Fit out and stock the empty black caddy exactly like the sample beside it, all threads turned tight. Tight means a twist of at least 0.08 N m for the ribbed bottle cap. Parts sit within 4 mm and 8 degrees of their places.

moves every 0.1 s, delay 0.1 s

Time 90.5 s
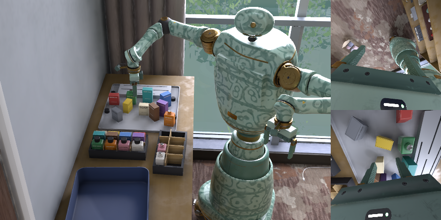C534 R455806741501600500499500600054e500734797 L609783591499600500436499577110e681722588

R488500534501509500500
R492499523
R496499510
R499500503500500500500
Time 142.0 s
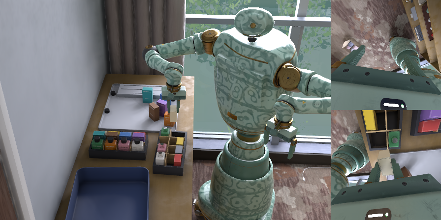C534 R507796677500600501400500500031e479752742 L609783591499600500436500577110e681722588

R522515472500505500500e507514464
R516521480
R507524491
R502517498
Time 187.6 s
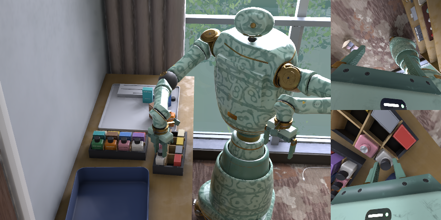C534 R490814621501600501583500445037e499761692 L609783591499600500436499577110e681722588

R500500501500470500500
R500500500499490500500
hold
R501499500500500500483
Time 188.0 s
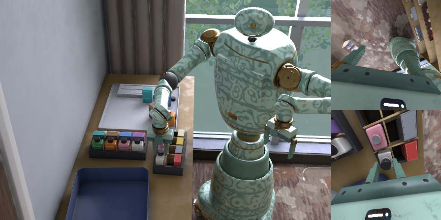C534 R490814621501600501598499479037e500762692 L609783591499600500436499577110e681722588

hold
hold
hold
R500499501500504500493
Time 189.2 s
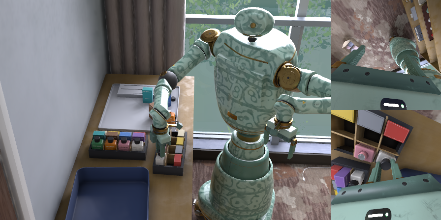C534 R490814621501600501541501409027e499761692 L609783591499600500436499577110e681722588

R500500501500517500500
R500499501500519500500
R500499500500531500500e497495500
R500500500500545500500
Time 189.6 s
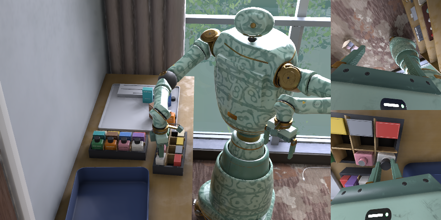C534 R490814621501600500512500401027e499761693 L609783591499600500436499577110e681722588

R500499500500550500500
R501499500500552500500
R500500500500553500500
R500500500500552500500
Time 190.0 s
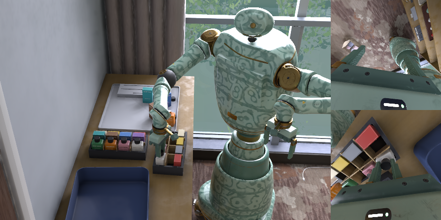C534 R490814621501600501440501420027e498759693 L609783591499600500436499577110e681722588

R500500500500552500500
R500500500500552501500
R501500500500552501500
R500500500499552500500
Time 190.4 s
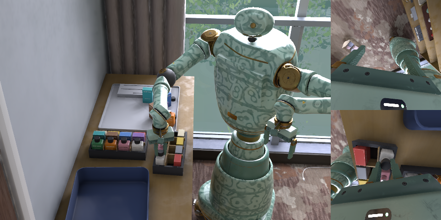C534 R490814621500600501401501486027e497757693 L609783591499600500436499577110e681722588

R500500500499552500500
R500500500500552500500
R500500500500551500500e497492500
R500500500500551500500
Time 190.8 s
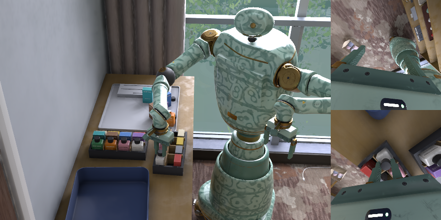C534 R490814621501600501427500569027e496755693 L609783591499600500436499577110e681722588

R500500500500551500500
R500500500500552500500
R500500500500552501500
R500500500500553501500
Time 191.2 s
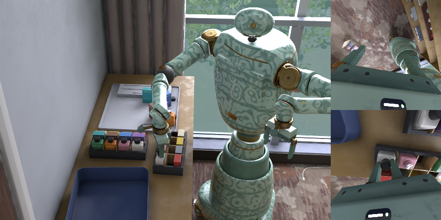C534 R490814621500600501497499600027e496753692 L609783591499600500436499577110e681722588

R500500501500552500500
R500500501499548500500
R500499501500529500500
R500499500500510500500
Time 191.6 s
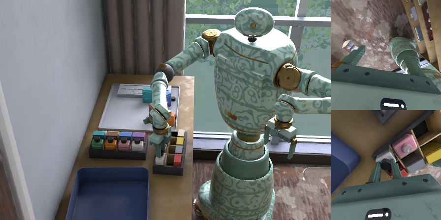C534 R490815621500600500556499583027e495751693 L609783591499600500436499577110e681722588

hold
hold
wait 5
R500499500500500500510
hold
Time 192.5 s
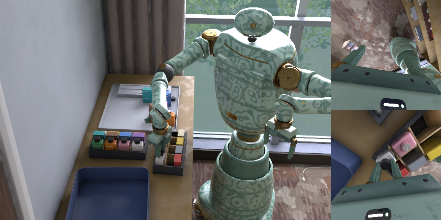C534 R490815621501600501559499581027e495751693 L609783591499600500436499577110e681722588

hold
hold
R501499500500488500500
R500499501500466500500
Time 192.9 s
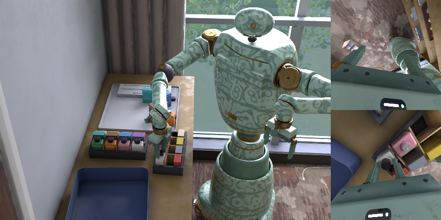C534 R490814621501600501557499582037e495751692 L609783591499600500436499577110e681722588

R500500501500450500500
R500500501500447500500
R501500500500446500500
R500500500500445500500
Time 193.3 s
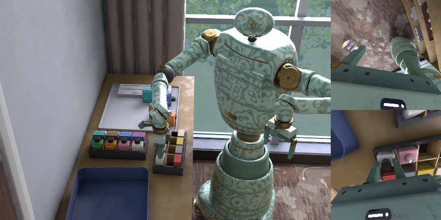C534 R490814621501600500499500600037e495753693 L609783591499600500436499577110e681722588

R500500500500445500500
R500500501500446500500
R500499501500446500500
R500499501500446500500
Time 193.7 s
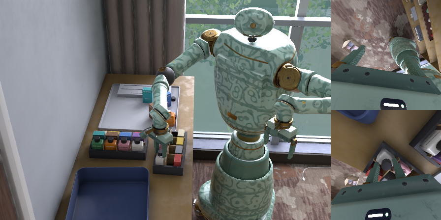C534 R490814621501600500419500558037e496756693 L609783591499600500436499577110e681722588

R501500500500446500500
R500500500500446500500
R500499500500446500500
R501499500500445500500
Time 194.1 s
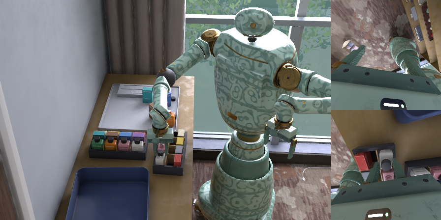C534 R490814621501600501400501491037e497757693 L609783591499600500436499577110e681722588

R501500501500446500500
R500500500500446500500
R500500500499446500500
R500499500499445500500
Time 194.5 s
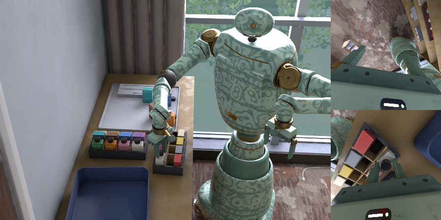C534 R490814621501600501440501420037e498759692 L609783591499600500436499577110e681722588

R500499501500445500500
R500500501500446500500e500500500
R500500500500446500500
R500499500500446500500
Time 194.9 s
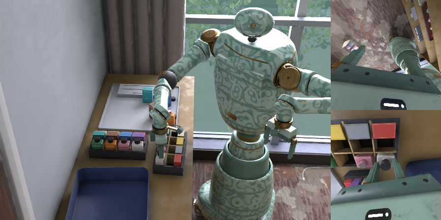C534 R490814621501600501529501404037e499760692 L609783591499600500436499577110e681722588

R500500501499446500500
R500500501499446500500
R500499500500446500500
R500499500500445500500
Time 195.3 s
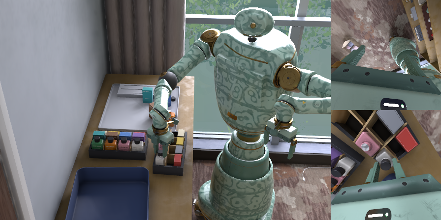C534 R490814621501600501584499446037e499762692 L609783591499600500436499577110e681722588

R501500500500458500500
R501500500500480500500
hold
hold
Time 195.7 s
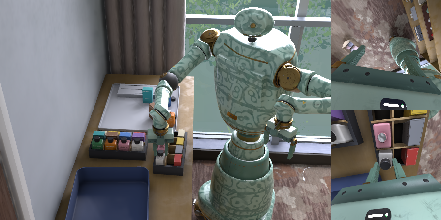C534 R490814621501600501600499503037e500762692 L609783591499600500436499577110e681722588

R500499501500501500483
hold
hold
hold
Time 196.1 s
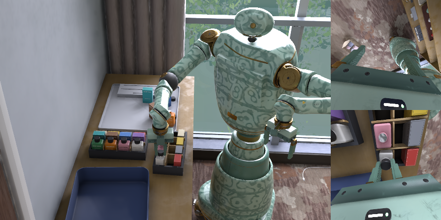C534 R490814621501600501600499503026e500762692 L609783591499600500436499577110e681722588

R500500500500512500500
R500500500500533500493
R501500500500548501504
R500500500500552501500
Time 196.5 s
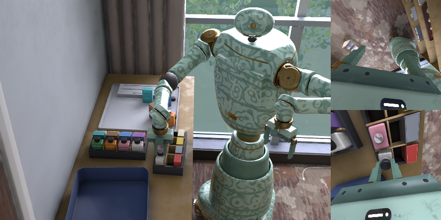C534 R490814621501600501596499470026e500762692 L609783591499600500436499577110e681722588

R500500500499554500500
R500500500499553500500
R500500500500553500500
R500500500500554500500e497494500
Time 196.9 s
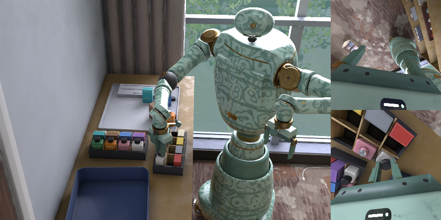C534 R490814621501600501544500410026e499761692 L609783591499600500436499577110e681722588

R500500500500553500500
R500500500500553500500
R500500500500554500500
R501500500500553500500
